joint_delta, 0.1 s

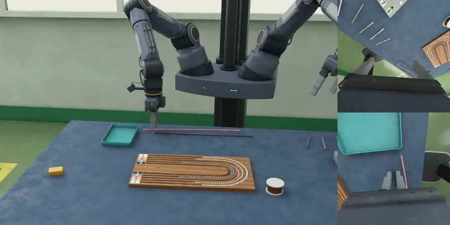R joints 14 55 21 85 -49 53 113, 542 -194 860, 0 0 -100, -99 -16 0, 13. L joints 20 37 -10 60 5 87 26, 511 408 1046, -7 -36 -93, 82 -56 16, 110. Torso joints 560. Camera 1914 296 1494, -89 -28 -37, -30 96 -1

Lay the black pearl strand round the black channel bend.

R500522488493492482503500
